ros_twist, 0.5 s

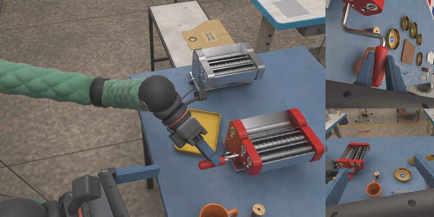R 543 -506 1168, 96 1 -29, 5 -99 13, 110. L 726 -353 963, 43 -66 -62, -10 -71 70, 19. Camera 458 -715 1609, 25 64 -73, 93 -37 -1

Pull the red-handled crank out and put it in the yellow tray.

right_twist: {linear: {x: 0.001, y: 0.000, z: 0.000}, angular: {x: 0.00, y: 0.00, z: 0.00}}
right_gripper: {position: 0.110}
left_twist: {linear: {x: -0.021, y: 0.004, z: -0.001}, angular: {x: 0.00, y: 0.00, z: 0.00}}
left_gripper: {position: 0.000}
